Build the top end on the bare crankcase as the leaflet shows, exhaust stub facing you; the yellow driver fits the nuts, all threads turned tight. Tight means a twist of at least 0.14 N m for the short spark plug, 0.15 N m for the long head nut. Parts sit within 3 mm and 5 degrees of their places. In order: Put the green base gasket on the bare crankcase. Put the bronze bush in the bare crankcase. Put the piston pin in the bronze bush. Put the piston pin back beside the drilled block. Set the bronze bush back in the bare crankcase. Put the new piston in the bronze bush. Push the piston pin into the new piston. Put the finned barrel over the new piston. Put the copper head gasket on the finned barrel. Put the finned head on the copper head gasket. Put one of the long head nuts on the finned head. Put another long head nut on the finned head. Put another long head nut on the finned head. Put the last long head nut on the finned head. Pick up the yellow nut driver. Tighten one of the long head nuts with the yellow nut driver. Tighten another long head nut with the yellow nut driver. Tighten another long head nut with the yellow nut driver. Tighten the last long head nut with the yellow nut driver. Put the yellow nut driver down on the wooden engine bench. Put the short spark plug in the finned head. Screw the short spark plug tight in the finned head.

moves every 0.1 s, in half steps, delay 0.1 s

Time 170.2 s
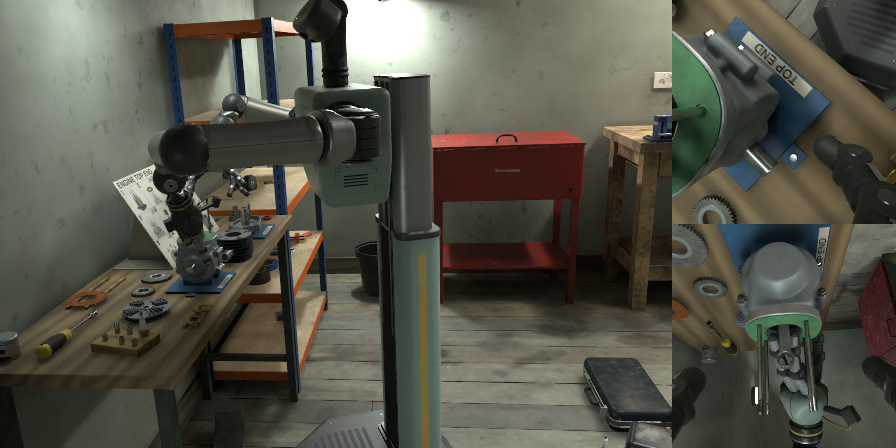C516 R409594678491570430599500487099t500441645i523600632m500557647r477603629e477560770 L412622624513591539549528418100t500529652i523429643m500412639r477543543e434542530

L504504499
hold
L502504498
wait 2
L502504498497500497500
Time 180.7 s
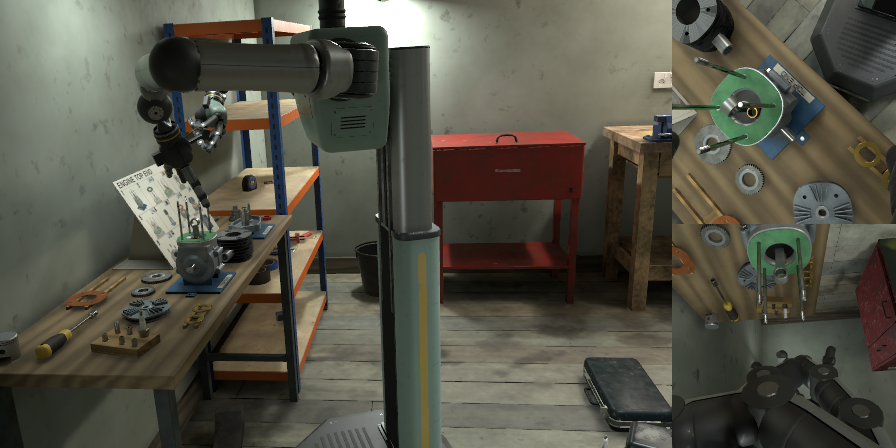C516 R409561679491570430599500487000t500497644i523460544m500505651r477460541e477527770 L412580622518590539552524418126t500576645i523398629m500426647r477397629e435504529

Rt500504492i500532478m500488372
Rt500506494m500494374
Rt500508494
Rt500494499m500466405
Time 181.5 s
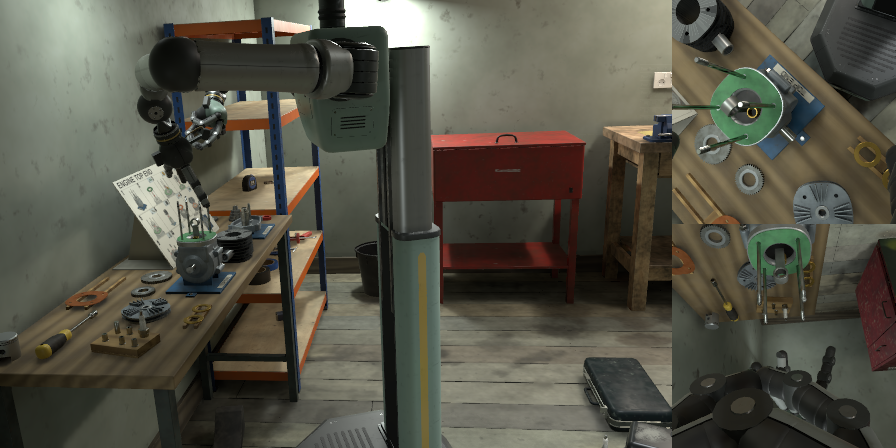C516 R409561679491570430599500487000t500476638i523460542m500492644r477460539e477527770 L412580622518590539552524418126t500576645i523398629m500426647r477397629e435504529

Rt500494501m500504502
Rt500494501m500504502
Rt500494501m500504502
Rt500494501m500504502
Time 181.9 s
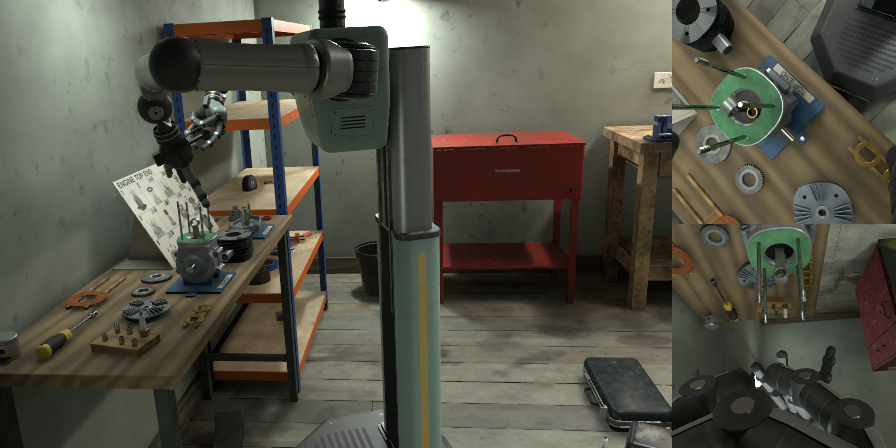C516 R409561679491570430599500487009t500469639i523460542m500496646r477460539e477527770 L412580622518590539552524418126t500576645i523398629m500426647r477397629e435504529

Rt500494501m500504502
Rt500495501
Rt500495501m500503501
Rt500495501m500503501
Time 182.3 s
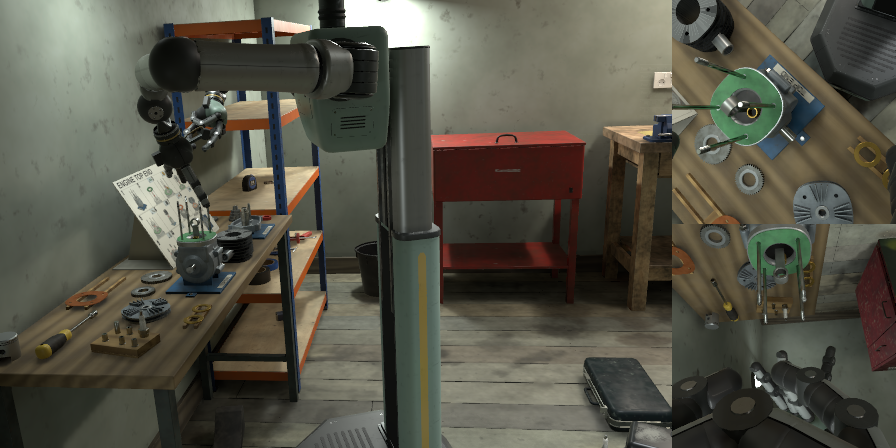C516 R409561679491570430599500487019t500464640i523460542m500500648r477460539e477527770 L412580622518590539552524418126t500576645i523398629m500426647r477397629e435504529

Rt500495501m500503501
Rt500495501m500503501
R505498495t500496501m500503501
Rt500496501m500503501
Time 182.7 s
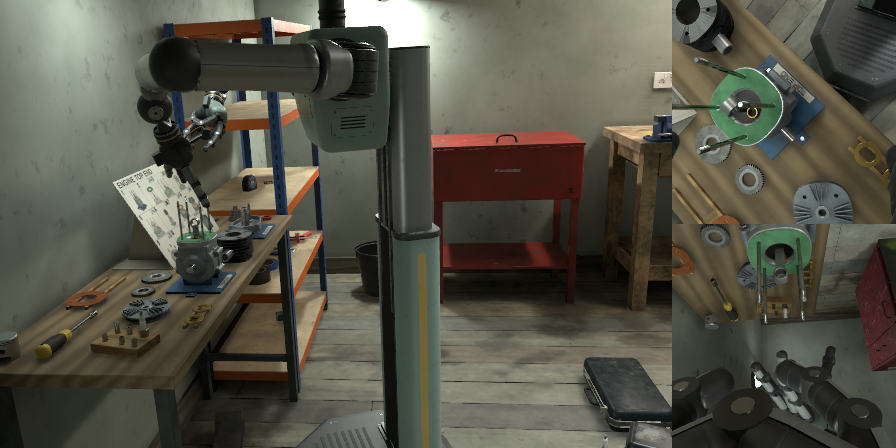C516 R409561678491570430599500487027t500459641i523460542m500503649r477460539e477527770 L412580622518590539552524418126t500576645i523398629m500426647r477397629e435504529

Rt500496501m500503501
Rt500496501m500503501
Rt500496501m500503501
Rt500496501m500503501 B500500499
Rt500496501m500503501 B498500491
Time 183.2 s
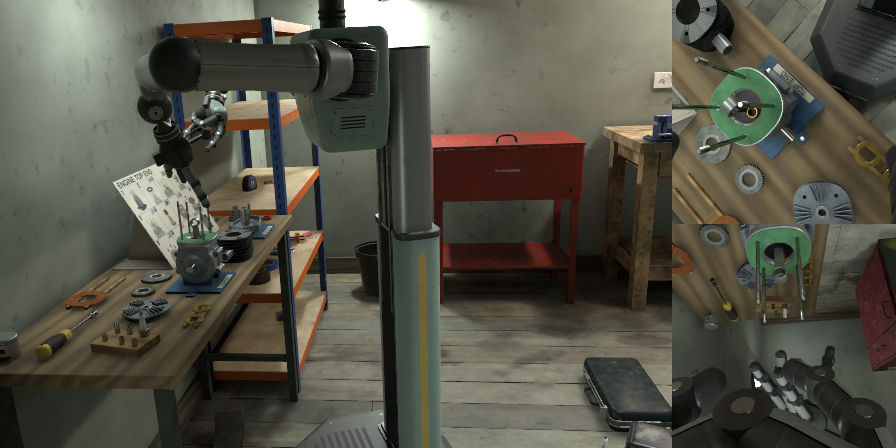C516 R409561678491570430599500487036t500453643i523460542m500507650r477460539e477527770 L412580622518590539552524418126t500576645i523398629m500426647r477397629e435504529

Rt500496501m500503501 B495501475
Rt500496500m500503501 B491502458
Rt500496500m500503501 B489503445
R506496499t500496500m500503501 B487503438
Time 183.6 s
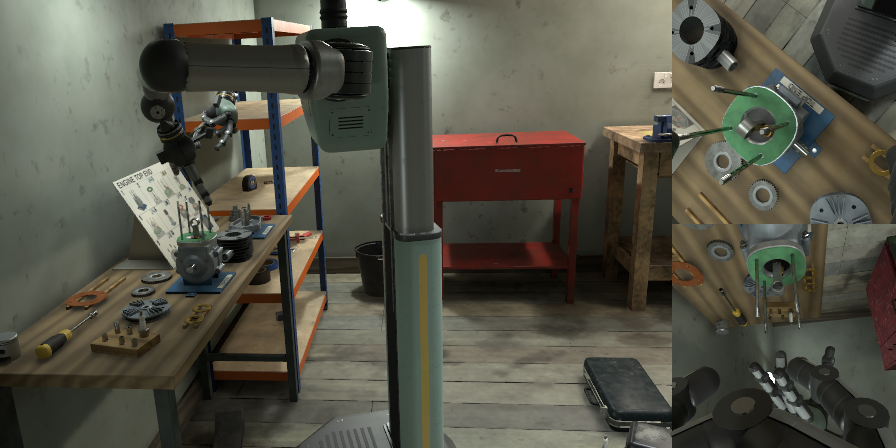C516 R419561690483570431597500476044t500449643i523460542m500511651r477460539e497527774 L415580634523590536542524413126t500576645i523398629m500426647r477397629e427504539

Rm500503501 B487503435
Rm500503501 B487503437
Rt500498501m500504501 B489503445
B491502458
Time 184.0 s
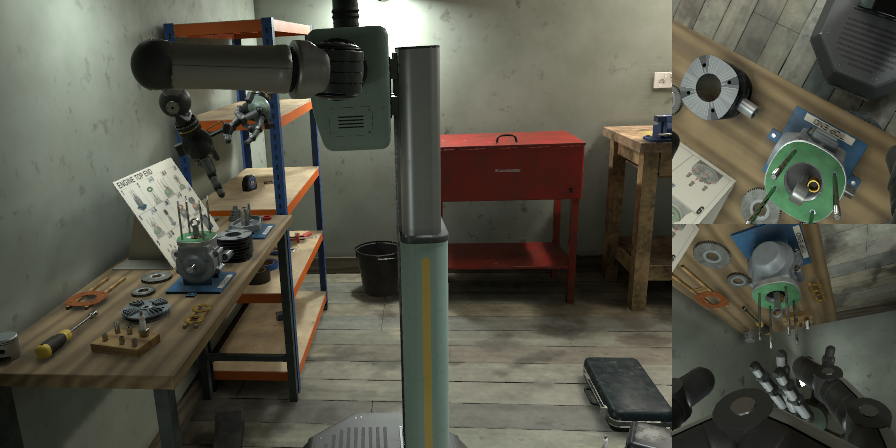C516 R437561707470570435591500458050t500446644i523460542m500514653r477460539e529527775 L423580652529590531525524406126t500576645i523398629m500426647r477397629e417504557

Rt500498501m500504501 B495501474
Rt500497500m500504501
Rt500497500
Rt500497500m500504501
